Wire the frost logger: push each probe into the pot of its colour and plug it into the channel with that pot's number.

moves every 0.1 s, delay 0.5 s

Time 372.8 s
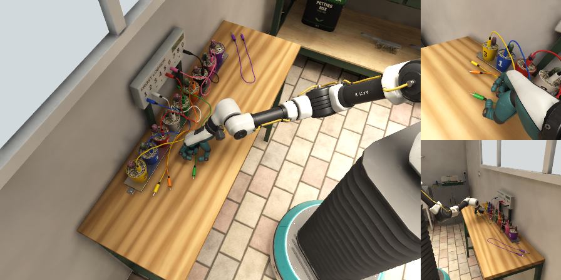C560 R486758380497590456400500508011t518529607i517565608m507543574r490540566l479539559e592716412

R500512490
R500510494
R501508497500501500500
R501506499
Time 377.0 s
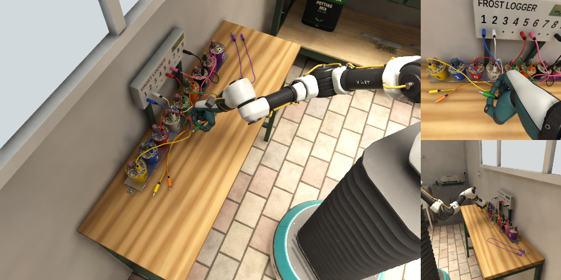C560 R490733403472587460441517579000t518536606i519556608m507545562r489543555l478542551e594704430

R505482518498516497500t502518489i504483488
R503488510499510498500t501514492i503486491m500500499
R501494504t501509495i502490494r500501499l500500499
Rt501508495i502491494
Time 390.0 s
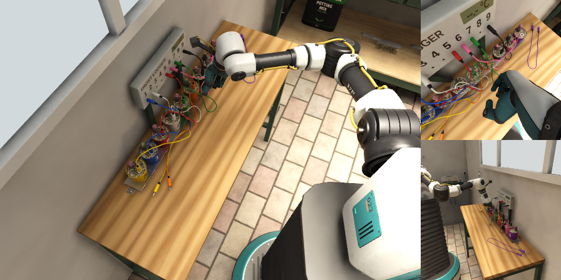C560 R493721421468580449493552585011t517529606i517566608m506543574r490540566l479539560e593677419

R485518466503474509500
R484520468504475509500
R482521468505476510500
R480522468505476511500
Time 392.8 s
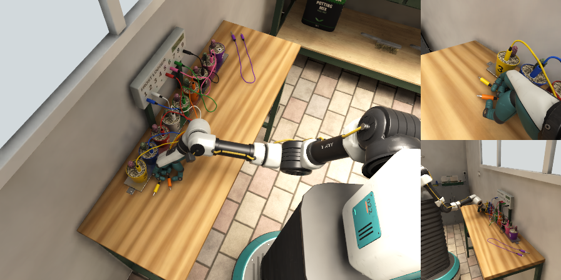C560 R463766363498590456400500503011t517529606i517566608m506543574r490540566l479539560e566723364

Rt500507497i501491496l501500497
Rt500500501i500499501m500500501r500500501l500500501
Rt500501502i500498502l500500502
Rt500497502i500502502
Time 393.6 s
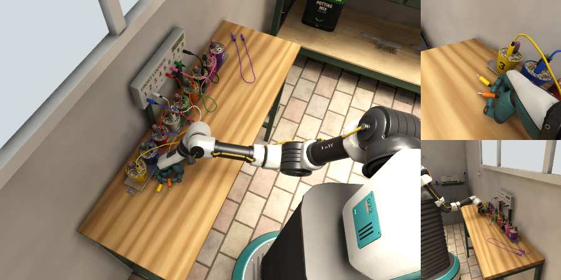C560 R463768363498590456400499503004t518533605i518560606m506543573r490540565l479539559e566723363

Rm500500497r500500497
Rm500500497l500500498
Rt502519488i504482489m500500497r500500497l500500498
Rm500500497l500500498
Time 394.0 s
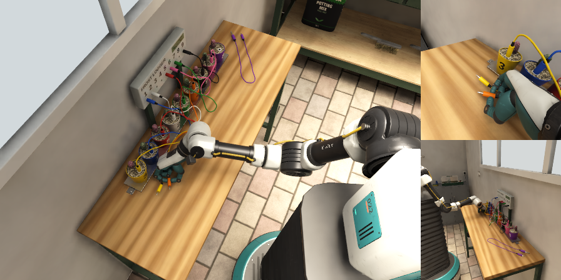C560 R463768363498590456400499503000t518536605i519557606m506543572r490540564l479539558e566723363

hold
Ri504481488m500500497r500501498l500501498
hold
R502496498
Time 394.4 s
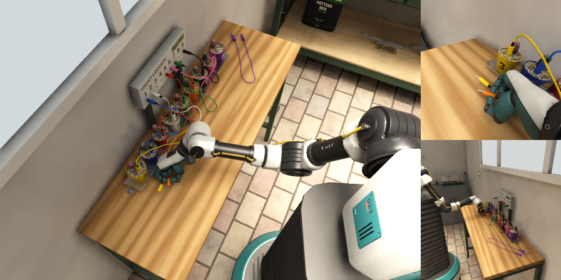C560 R463768363498590456400499503000t519537605i519557606m506543568r490540561l479539555e566723363

R504488497m500501499r499501499l500501499
R506480497t501518489i504482489
R509476498t501514492i503485492m500501499r500501498l500501499
R516476500t500510495i502489495m500501498r500501498l500501498
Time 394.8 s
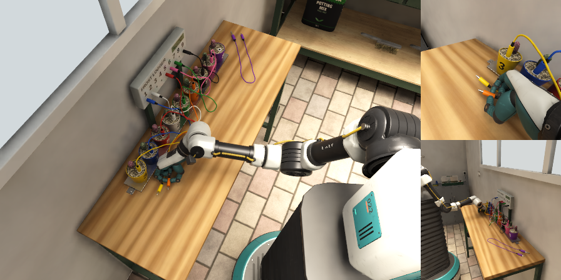C560 R463768363498590456400499503000t519537605i519557607m506543564r490541558l479540553e566723363

R527477504t500509495i502490495m500501499l500501499
R538476507500501501500r500502500
R548473510502505502500t500510494r500501500
R550472511504511504500t501513493i503488493
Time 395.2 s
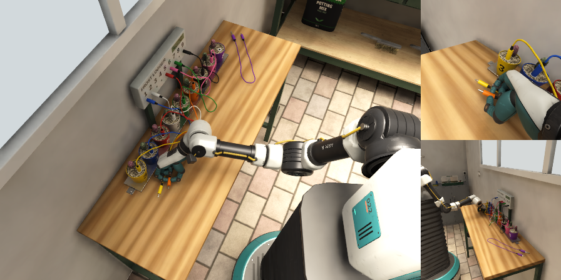C560 R465763363498590456400500503000t519537606i519557607m506544563r490542557l478541551e568724364

R544472511506517507500t501515491i503486491m500500501
R536472512508522509500t501517490i503484490
R530473513509524510500t502519488i504482488
R526475514509525510500t502520487i504481487
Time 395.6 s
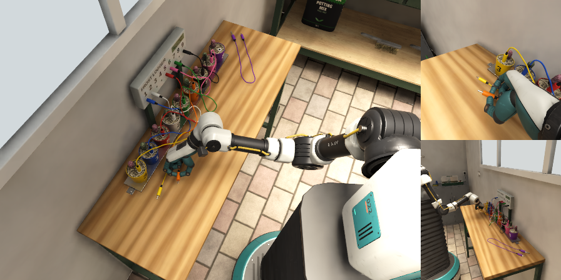C560 R480752366495591458400498507000t519536606i519557608m506545562r490543555l478542550e585724374

R524478515509525510500
R522480516510525510500
R519481518510525510500
R516483519510525510500
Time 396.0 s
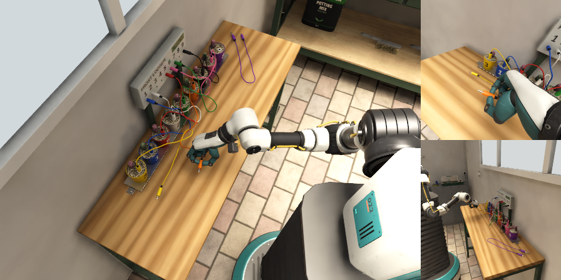C560 R494742371477592470406486530000t519536606i519557608m506545563r490543555l478542550e609721379

R513485521510526510500
R509488522510526510500
R505489523510525510500
R502491524510525510500
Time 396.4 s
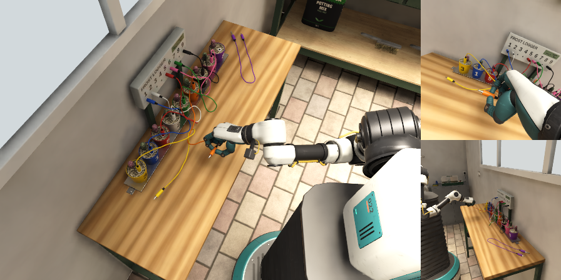C560 R504733379456590494425468558000t519537606i519557608m506545563r490543555l478542550e620724365

R499492526510525510500
R496493527509524510500
R494494528509525510500t501517489i503484489m500500499
R492495529509525510500t501513493i502488493
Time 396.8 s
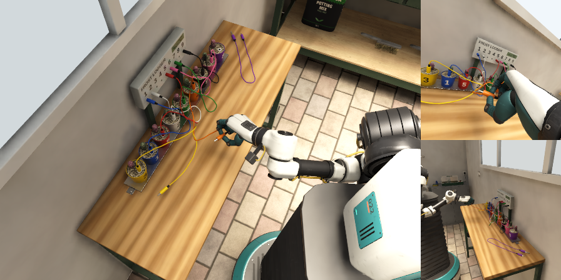C560 R509726390447581524456450574000t519537606i519557608m506545563r490543555l478542550e620727353

R489496531510524510500t500509495i501491495
R480494532509522508500
R465491532506516506500
R452489532503509504500t501510495i502491495
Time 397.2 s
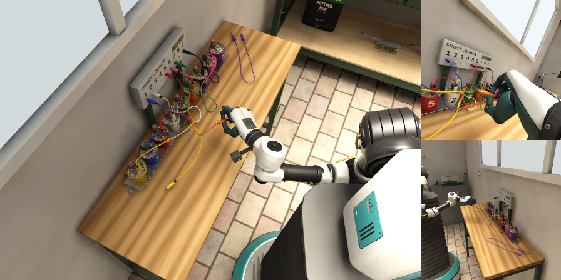C560 R509723402449568553492435576000t519537606i519557608m506545563r490543555l478542550e610729354

R447490529501504501500t501511494i502490494m500500501
R447492526t502513493i503488493
R450497522t502515491i503486491
R458501519t502517489i504484490
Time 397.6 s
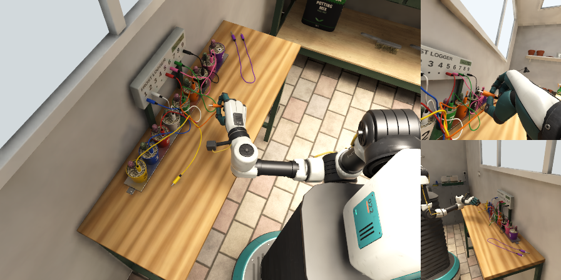C560 R503720417463554576525427564000t518536606i518557608m506545562r490543555l478542550e589729360

R467502515t502519488i504483489
R479501509t502520486i504481487
hold
Rt502519488i504482488
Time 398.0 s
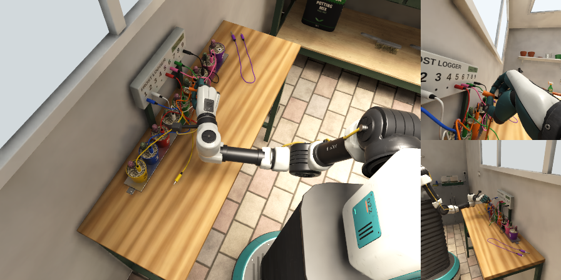C560 R481717429466551579531427561000t519536606i518557608m506545563r490543555l478542550e565723364

Rt501515491i503486491m500500499
R501498499t500510494i502490494r499501499
R500499499500500499500t500509495i502491495r499500500
R500499498499502498500
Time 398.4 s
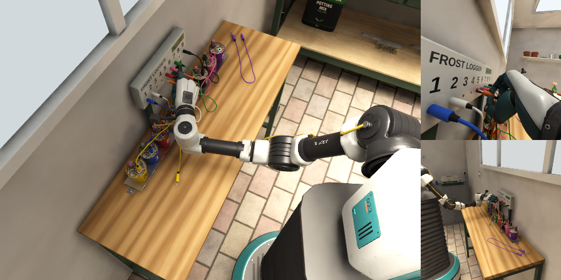C560 R468718435466552579530427561000t519537606i519556608m506545563r490543555l478542550e555718365

R501499497498505496500
R501500497497507493500
R501500497496508492500
R501500497496507492500
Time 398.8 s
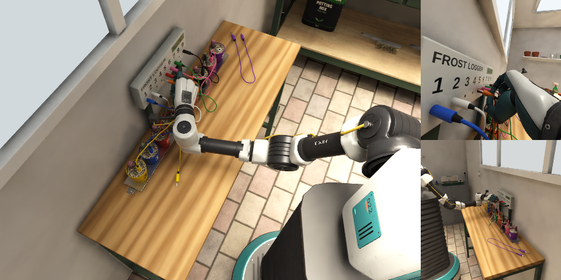C560 R468718435466552578530427561000t519536606i519557608m506545562r490544555l478542550e555718365

R500499498497506494500
R498499500498504496500
R497499500499502498500
hold
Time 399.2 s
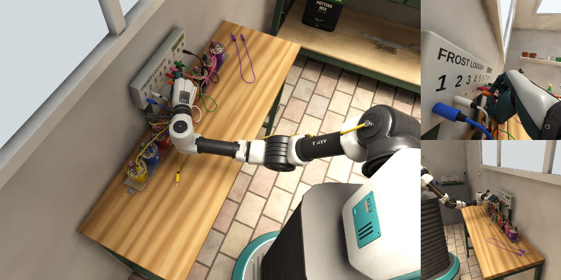C560 R469719435476557579529427562000t519536606i519557608m506545562r489543555l478542550e550715363

hold
hold
hold
hold
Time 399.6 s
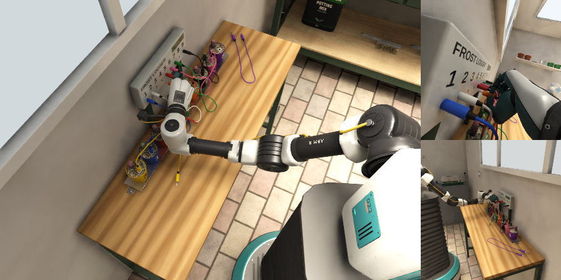C560 R468720435487561578528427562000t519536606i519557608m506545562r489543555l478542550e545712363

hold
R502498499
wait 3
R499498500502502503500
R498497501503503506500
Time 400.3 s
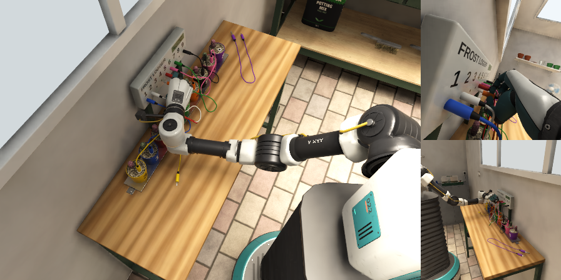C560 R468720435487561578528427562000t519536606i519557608m506545562r489543555l478542550e545712362

R497497501502502505500
R497498500
R497497500
R497497500501500501500t501512493i502488493m500500501
R498497500502498503500t501514492i502486492l501499501
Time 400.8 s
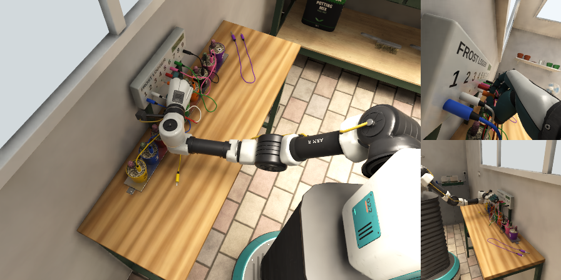C560 R468720435486559579532427560000t519536606i519557608m506545562r489543555l478542550e544711362

R500498499502495504500t501516490i503485490
R501497498503494505500t502518489i504483489
R501496497503494506500
R500496497504494506500t501513493i502487493m500500499r500501499l500501499
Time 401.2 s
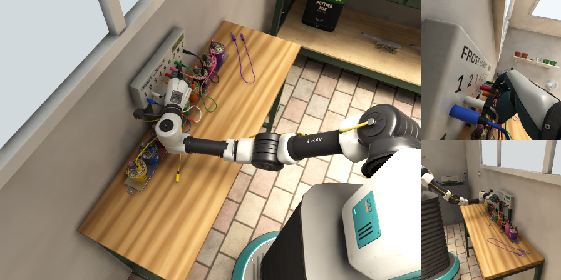C560 R466720436485558580534427559000t519536606i519557608m506545562r489543555l478542550e542709363

R500496497504493505500t501511494i502489494
R500496497504493505500t501514492i502487492
R500497497503494505500t502516491i502484490
R501497498502496504500t502512494i503488493
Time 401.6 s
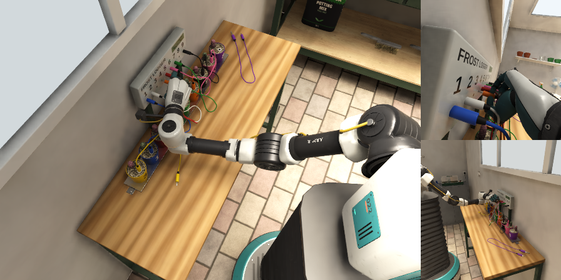C560 R465719436477554580534427559000t518536606i519556608m506545563r489543556l478542551e546713363

Rr500500501
Rt502511494i502489493l501499501
hold
Rm500500501
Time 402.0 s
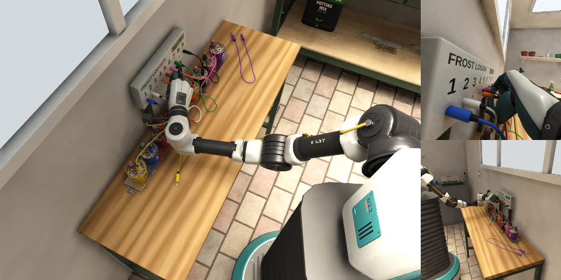C560 R465718435465548580534427559000t517536606i519557609m506545562r490544555l478543550e551716364

hold
R500498499
R499497498
R498497498
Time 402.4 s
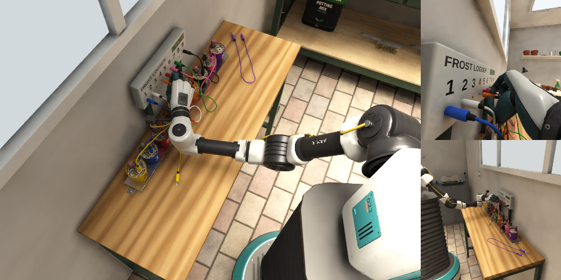C560 R464718435462546580534427559000t517536607i519557609m506545562r490544556l478542551e552716365

R498498498t502512494i502488493
R497498499t502514492i502486491
R496498500t502516490i502484489
R496499500t504518489i502482488
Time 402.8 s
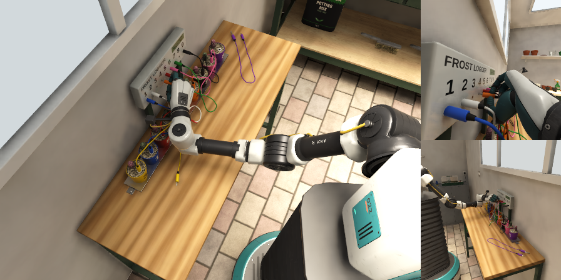C560 R464718435462546580535427559000t517536607i519557609m506545563r490544556l478542551e552716365

Rt504520488i502480486
Rt505522486i504479484
hold
hold
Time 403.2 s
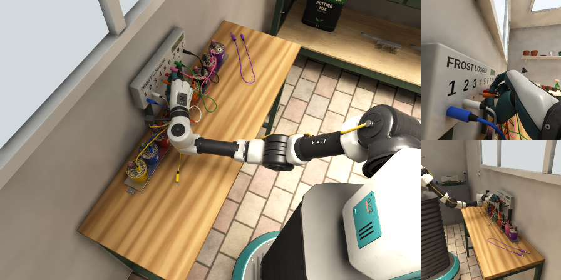C560 R464718435462546580535427559000t516536606i521557609m506545563r490544556l478542551e551715365

R497499500t505523485i505477482
R495499501t506525483i506476480
R493499502i506475480
R494499502500501500500
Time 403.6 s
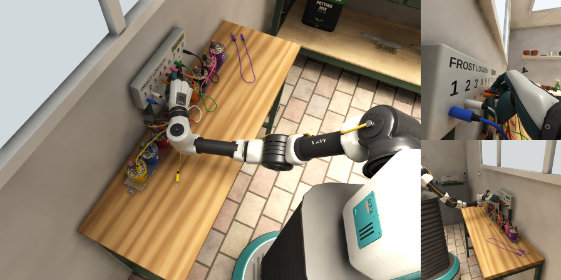C560 R463718435462546580535427559000t516536606i519557609m506545563r490544556l478542551e550715364

R493499502
R491499503
R490500503
R490500503
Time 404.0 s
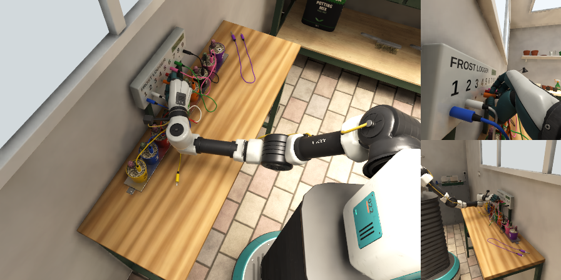C560 R462718435462546580535427559000t515537606i518557609m506545563r490544556l478542551e549714365

hold
R493500502
hold
hold
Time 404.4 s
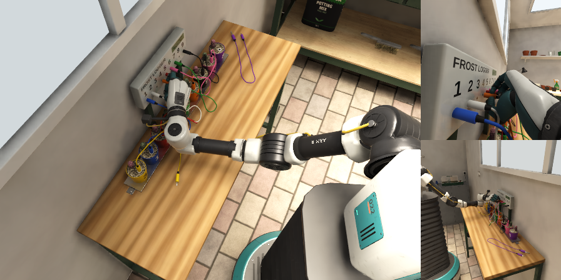C560 R462718436463546580535427558000t515537606i518557609m506545563r490544556l478542551e547713365

hold
R494499501500500500500
R496499500t506523485i506477482r500499500
R499499499t504513493i503487490m500499504r500499502l500500502
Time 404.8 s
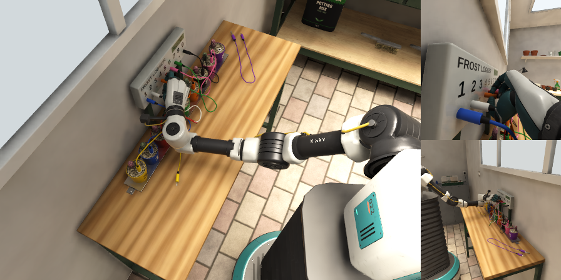C560 R461718436462546580535427558000t515537606i518557609m506545563r490544556l478542551e547712365

R501499499500500500500t503499499i500501497m500499508r500499505l501497505
Rt502492502i499508499m500500508r500498506l501498508
Rt503490502i499508499m500500504
R501498499t502491502i499507500m500500503r500499504
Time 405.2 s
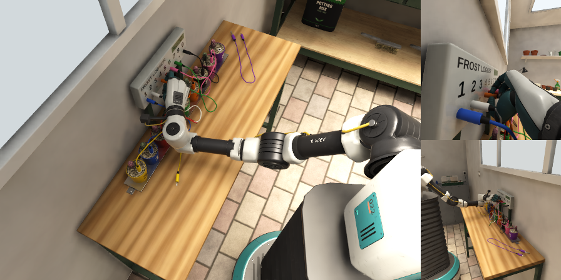C560 R461718436462546580535427559000t515537606i518557609m506545563r490543556l478542551e547713365

R504498498t502494500i500502500m500500503r500499505
R509498495t501497499m500500504r500500505l500500501
R513497491i500499500m500500504r500500506
R515495486t500500499r500500503
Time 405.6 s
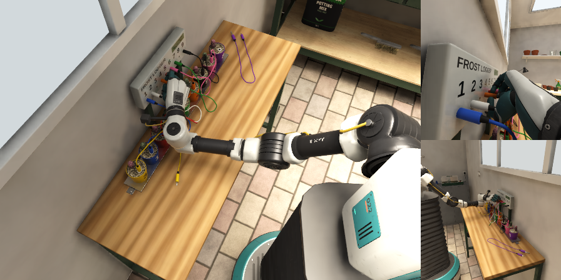C560 R461718436462546580535427559008t517531607i518564608m506544570r490541562l479539558e548713365

R517492482t499502500m500500501r500500499
R521489478t499503500m500500499r500500498
R528490473500498499500r500500498
R535495469498493497500
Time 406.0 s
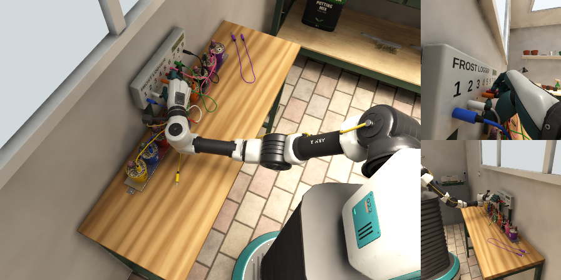C560 R463718434462546580535427559015t518525607i518566608m506544575r490540568l478539560e551716364

R535500467495487494500t500501500r500500499
R526503469493481492500
R515505472492477490500
R509507473492475489500
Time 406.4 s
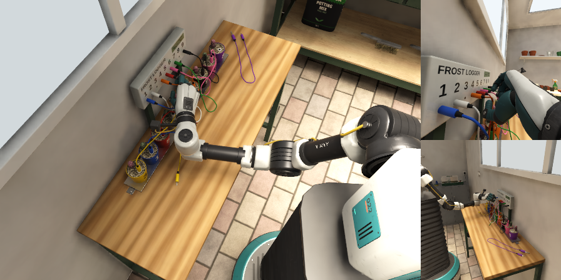C560 R474715424460547579533427560012t518528607i517565608m506544575r490540567l478539560e560722361

R507508474492475489500
R505510474492475489500
R503512475492476489500
R501514476491476489500
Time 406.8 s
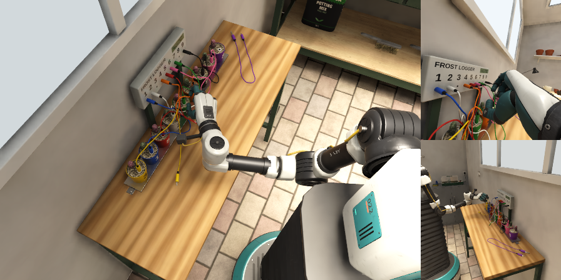C560 R483717412449559563509431572011t518529607i517565608m506544574r490540566l478539560e581729357

R499515478491475489500
R496518479491475488500
R493520479492475488500
R491523479491475488500
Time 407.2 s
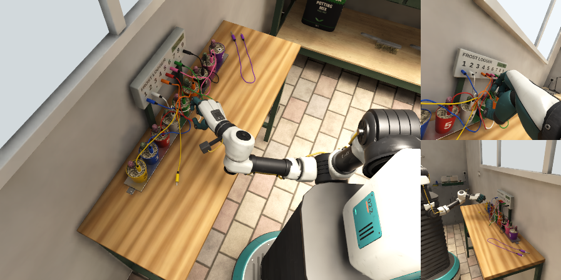C560 R485722401442574534471442576011t518529607i517565608m506544574r490540566l478539560e594730358

R489525481491475489500
R487527482491475488500
R485529483491475488500
R483530484491475488500
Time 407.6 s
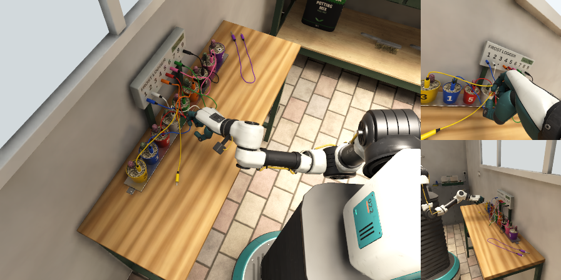C560 R484731391448586504437458565011t518529607i517565608m506544574r490540566l478539560e599728365

R482530485491476489500
R482529486492478490500
R484525487493481491500
R488519490494486493500
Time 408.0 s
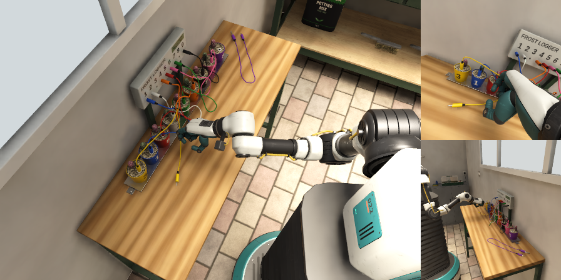C560 R479743382467592477411478541011t518529607i517565608m506544574r490540566l478539560e594725375

R492511493496491496500
R497504496499496498500
hold
R501498500500500500500
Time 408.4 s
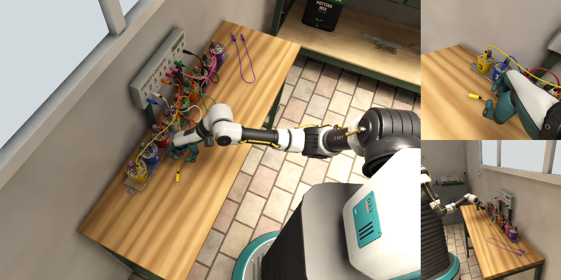C560 R473755376491591460401495512011t518529607i517565608m506544574r490540566l478539560e580722377

hold
hold
R499503491
R497507483501499500500
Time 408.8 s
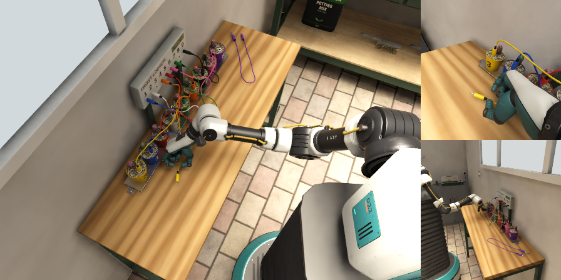C560 R471759374498590456400500503011t518529607i517565608m506544574r490540566l478539560e574721376

R497510483
R499511488500499500500
R500513493
R501512496
